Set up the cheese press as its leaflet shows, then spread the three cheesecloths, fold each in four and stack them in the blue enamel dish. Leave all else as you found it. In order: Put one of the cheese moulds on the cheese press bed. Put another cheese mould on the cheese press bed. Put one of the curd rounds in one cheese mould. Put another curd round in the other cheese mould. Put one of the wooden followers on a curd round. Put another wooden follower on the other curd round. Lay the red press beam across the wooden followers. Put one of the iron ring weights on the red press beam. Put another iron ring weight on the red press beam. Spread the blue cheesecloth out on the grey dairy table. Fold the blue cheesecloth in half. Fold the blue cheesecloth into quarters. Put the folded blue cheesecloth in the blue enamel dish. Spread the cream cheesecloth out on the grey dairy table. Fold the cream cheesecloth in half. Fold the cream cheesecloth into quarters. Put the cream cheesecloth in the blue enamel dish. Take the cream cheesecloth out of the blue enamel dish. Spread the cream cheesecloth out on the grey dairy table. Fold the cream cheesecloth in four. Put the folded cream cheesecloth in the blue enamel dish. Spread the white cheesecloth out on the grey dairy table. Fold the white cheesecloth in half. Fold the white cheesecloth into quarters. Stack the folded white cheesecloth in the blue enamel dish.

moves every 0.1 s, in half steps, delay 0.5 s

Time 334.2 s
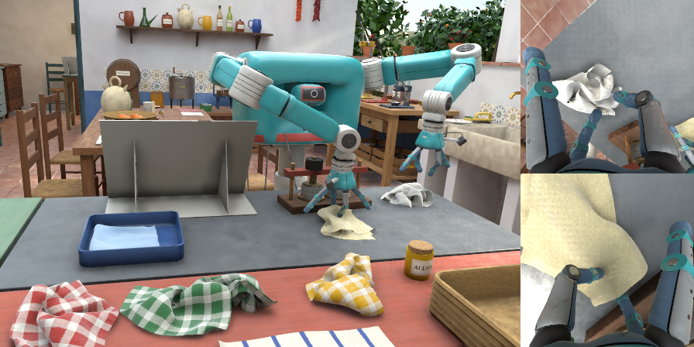C515 R560606546500600500477500597001t500491617i593500611m500505615r406500610e495522546 L632582584498600503542503409027t500520623i595500610m500480623r404500609e674499634

R500464500t500502499
R502456500
R509454504
R516460510
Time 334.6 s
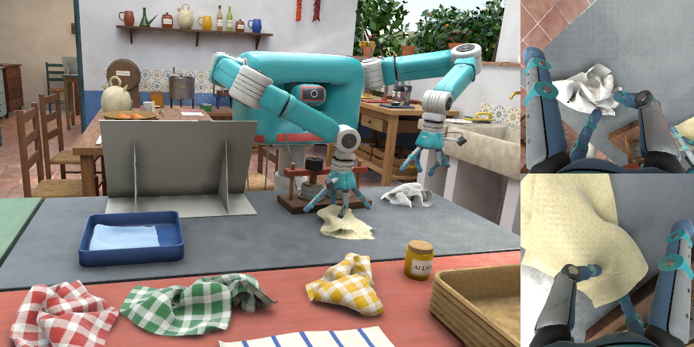C515 R560606546500600500477500597030t500478624i596500609m500522624r405500609e495521546 L632582584498600503542503409027t500520623i595500610m500480623r404500609e674499634

R524470512
R525480514
R524488512
R518492509
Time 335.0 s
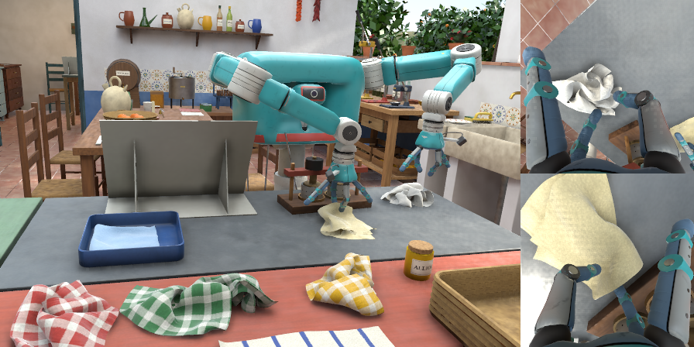C515 R561598546500600500477500597028t500480623i596500609m500521623r404500608e494516545 L632582584498600503542503409027t500520623i595500610m500480623r404500609e674499634

R509496506
hold
R500498502
hold
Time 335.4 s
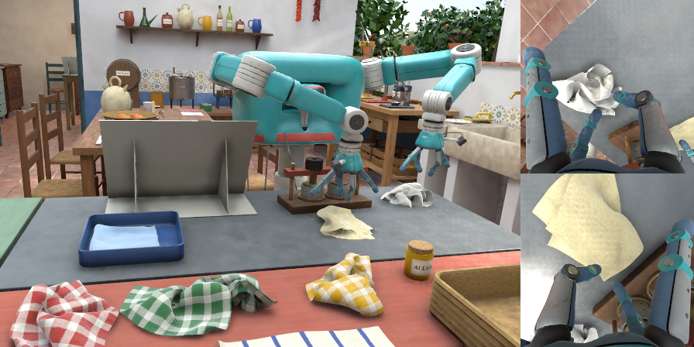C515 R566593548500600500477499597028t500480623i596500609m500521623r404500608e498514547 L632582584498600503542503409027t500520623i595500610m500480623r404500609e674499634

hold
R499504504500498500500
R498510508500496500500
R497518514500496500500
